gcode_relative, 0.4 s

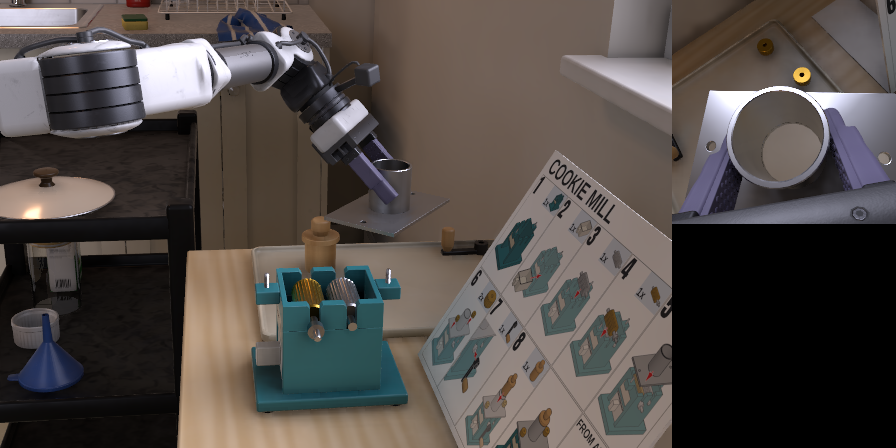R 938 -61 173, 54 -44 -72, -63 -77 -1, 55. Base. Camera 419 -1105 554, 36 86 -35, 93 -38 2

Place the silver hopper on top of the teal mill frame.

G91 G1 X-47.6 Y-15.6 Z21.3 A-0.3 B0.1 C-16.0 S45.3
